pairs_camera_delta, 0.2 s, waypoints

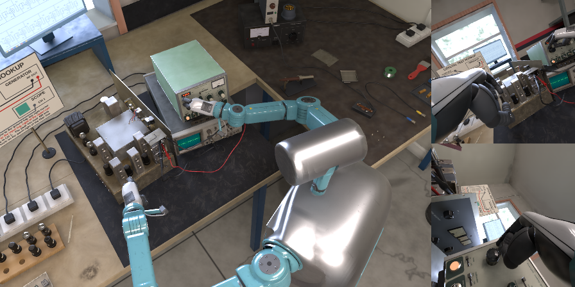R -121 -158 1512, -63 -20 75, -71 -25 -66, 0, tips 21 45 80, 17 48 125, 6 44 74. L -259 166 1289, 8 9 99, 55 83 -12, 15, tips 17 -26 106, 17 -68 108, 6 -43 74. Base. Camera 1389, -5 -60 -80

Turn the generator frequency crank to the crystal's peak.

R: position x=+10 y=-9 z=-2 thumb thumb_x=+0 thumb_y=+0 thumb_z=+0 index index_x=+0 index_y=+0 index_z=+0 middle middle_x=+0 middle_y=+0 middle_z=+0 | L: position x=+0 y=+0 z=+0 grip=+1 thumb thumb_x=+0 thumb_y=+0 thumb_z=+0 index index_x=+0 index_y=+0 index_z=+0 middle middle_x=+0 middle_y=+0 middle_z=+0 | base forward=+0 left=+0 turn_left=+0.0
